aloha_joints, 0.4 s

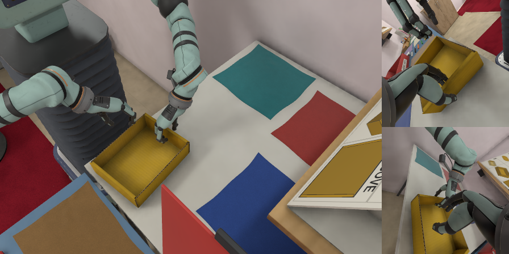R joints 32 33 -39 115 -162 77 169, 435 -38 129, 8 10 -99, 64 75 13, 40, tips 13 13 104, 18 65 105, 3 66 105. L joints 49 23 -42 68 95 -82 -30, 508 62 45, 0 8 -100, -3 100 8, 30, tips 12 -18 105, 17 -60 105, 3 -60 105. Torso joints 313. Base. Camera 917 -245 780, -42 41 -81, 71 71 -1
[0.853, 0.400, -0.741, 1.193, 1.657, -1.439, -0.524, 0.37, 0.012, -0.018, 0.105, 0.017, -0.060, 0.105, 0.003, -0.060, 0.105, 0.560, 0.576, -0.689, 2.011, -2.835, 1.340, 2.946, 0.50, 0.013, 0.013, 0.104, 0.018, 0.065, 0.105, 0.003, 0.066, 0.105, 0.313, 0.000, 0.000, 0.000]

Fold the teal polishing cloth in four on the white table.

[0.836, 0.446, -0.711, 1.283, 1.677, -1.429, -0.450, 0.43, 0.012, -0.016, 0.105, 0.017, -0.063, 0.105, 0.003, -0.063, 0.105, 0.560, 0.576, -0.689, 2.011, -2.835, 1.340, 2.946, 0.50, 0.013, 0.013, 0.104, 0.018, 0.065, 0.105, 0.003, 0.065, 0.105, 0.313, 0.000, 0.000, 0.000]
